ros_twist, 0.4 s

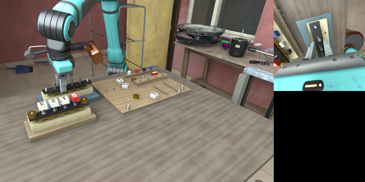R 410 -644 72, -22 6 -97, -94 24 23, 27. Camera 1017 -971 402, -55 69 -47, 77 64 5

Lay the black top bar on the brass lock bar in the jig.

twist: {linear: {x: -0.002, y: 0.000, z: 0.000}, angular: {x: 0.00, y: 0.00, z: 0.00}}
gripper: {position: 0.042}
